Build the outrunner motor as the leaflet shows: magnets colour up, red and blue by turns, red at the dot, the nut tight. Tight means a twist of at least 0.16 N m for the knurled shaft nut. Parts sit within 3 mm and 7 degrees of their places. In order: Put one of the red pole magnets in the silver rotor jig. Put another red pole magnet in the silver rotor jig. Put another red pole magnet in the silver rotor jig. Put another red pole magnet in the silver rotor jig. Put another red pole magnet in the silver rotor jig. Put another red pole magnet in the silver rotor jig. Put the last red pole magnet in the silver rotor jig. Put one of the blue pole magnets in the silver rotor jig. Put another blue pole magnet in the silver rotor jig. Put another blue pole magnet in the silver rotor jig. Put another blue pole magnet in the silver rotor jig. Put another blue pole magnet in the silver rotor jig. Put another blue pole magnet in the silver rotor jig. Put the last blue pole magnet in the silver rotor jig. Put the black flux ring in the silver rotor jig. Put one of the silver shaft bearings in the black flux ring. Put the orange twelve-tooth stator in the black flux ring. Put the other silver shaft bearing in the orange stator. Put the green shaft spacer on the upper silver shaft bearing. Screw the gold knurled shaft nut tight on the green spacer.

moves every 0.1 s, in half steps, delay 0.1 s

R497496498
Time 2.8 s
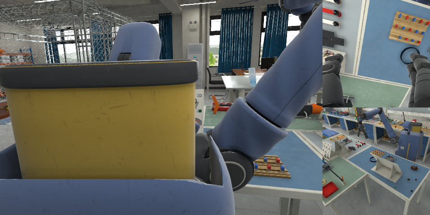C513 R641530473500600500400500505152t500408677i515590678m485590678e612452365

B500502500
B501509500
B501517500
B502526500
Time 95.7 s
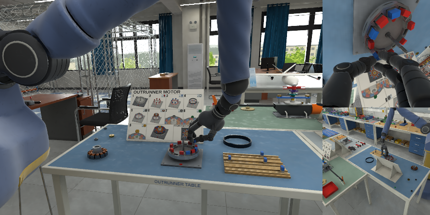C513 R533593484458576550412452499000t500489676i515513679m485505676e536430388

hold
hold
hold
hold
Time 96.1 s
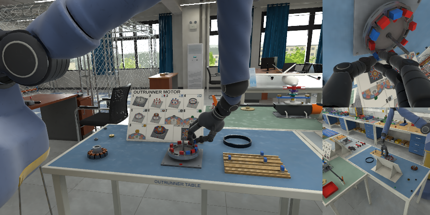C513 R533593484458576550412452499000t500489676i515513679m485505676e537431389

R498498499499502502500
R500500500499502504500
R500502500499502504500
R500506497
R497506498
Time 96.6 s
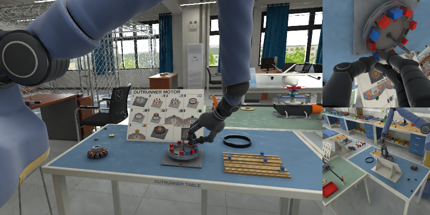C513 R534594484457575550413450500000t500489676i515513679m485505676e537432388

R497506498
R497506498t500507497i500489495
R498506499
hold
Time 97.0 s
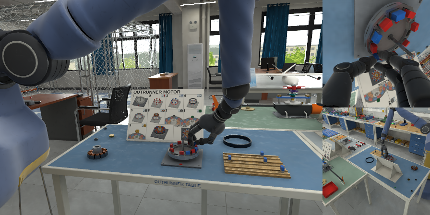C513 R533596484457575550413450501000t500490676i515513679m485505676e538434389

R498498499
hold
hold
R498496499t500504499i500494498
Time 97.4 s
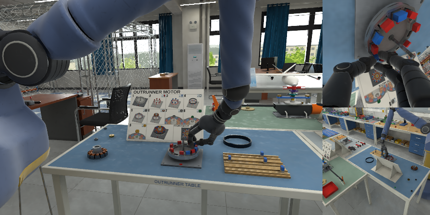C513 R534597484457575550413450501000t500490676i515513678m485505676e538434389

R498494499t500501500i500499500
Rt500498500i500501500m500502500
Rt500497499i500503499m500503500
Rt500496499i500504499m500505500
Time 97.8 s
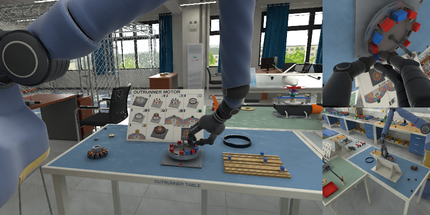C513 R534596484457575550413450501000t500488676i515514679m485505675e538434389

Rt500495500i500505500m500508501
R497496498i500502500m500508502
Rt500497501m500507502
R498494499
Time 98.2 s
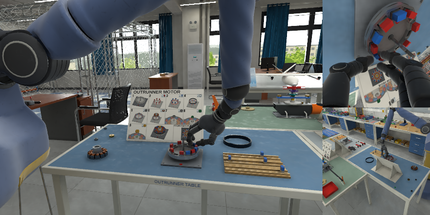C513 R533596484457575550413450501010t500483676i515518678m485513677e538434389

R498484499m500503501
R504472495498502499500t500499500
R516462482498510499500
R534462468498522499500
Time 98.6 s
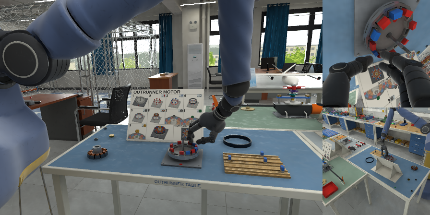C513 R534593484458576550413450502013t500481676i515518678m485517678e537432388

R557476450498534496500e483476465
R573490437498544496500e487484463
R579498429500550497500
R582498429501550498500
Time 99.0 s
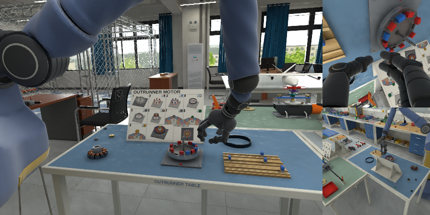C513 R548589473475577558416452526014t500481676i515518678m485517678e532425381

R577500432502548497500
R565504441504542498500
R542518459503528500500
R524528478501516498500
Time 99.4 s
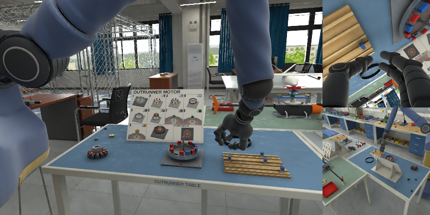C513 R563589461493576565427452549014t500481676i515518678m485517678e530424371

R509528492501508498500
R501518498
hold
hold
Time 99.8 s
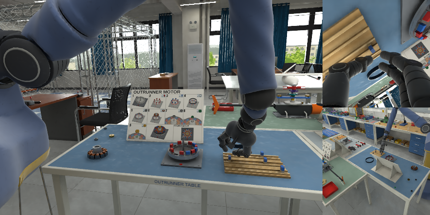C513 R567595458498575566431452554014t500481676i515518678m485517678e533429369

hold
R498498499
hold
hold
R498498499
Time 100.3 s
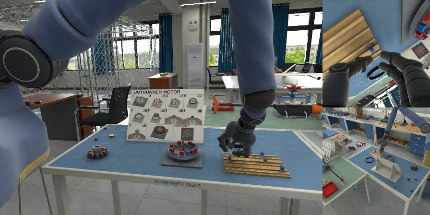C513 R567596458499575566431452554014t500481676i515518678m485517678e533429369

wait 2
R497506500
R497514500
R498520499
R498520499t500504500i500496500m500496500
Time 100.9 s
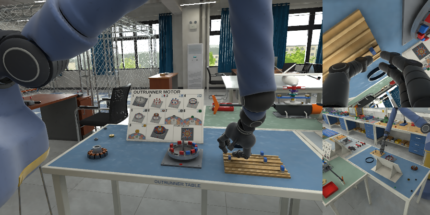C513 R567598458499576566431452554014t500481676i515518678m485517678e534431370

R498516499i500495500m500495500
R497510498t500505500i500495500
Rt500505500i500495500m500495500
R497498500t500505500i500495500m500495500
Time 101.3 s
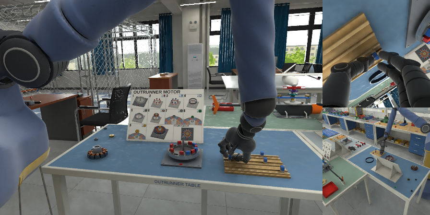C513 R567602458498575566431452554006t500485676i515514678m485513678e536434370

Rt500499500i500499500m500495500
Rt500502499i500497499m500499500
Rt500506497i500494497m500498498
Rt500510496i500492496m500496497
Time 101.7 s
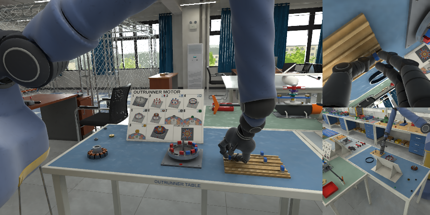C513 R567602458499575566431452554002t500486677i515513679m485508678e536434370

R498496499t500510496
R498486499i500491497m500497499
R496472499t500507497
R492446504498494499500
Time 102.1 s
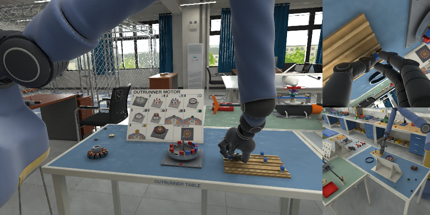C513 R567601458499576566431452554000t500489676i515513678m485505675e536434370

R485428511495484496500t500507497i500490496e472448511
R465434527489464495500e476446539
R444456546483444493500e487460568
R433480560482428494500e502484578
